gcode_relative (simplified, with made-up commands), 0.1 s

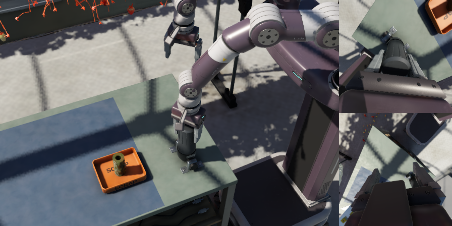R 394 -233 227, -1 0 -100, -72 70 0, 94. L 491 6 130, 0 0 -100, 57 -82 0, 60. Base. Camera 935 814 1278, -28 -60 -75, -91 42 0

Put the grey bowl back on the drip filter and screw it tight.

T2 G91 G1 X0.0 Y0.0 Z0.0 A0.0 B0.1 C-0.2 S44.9
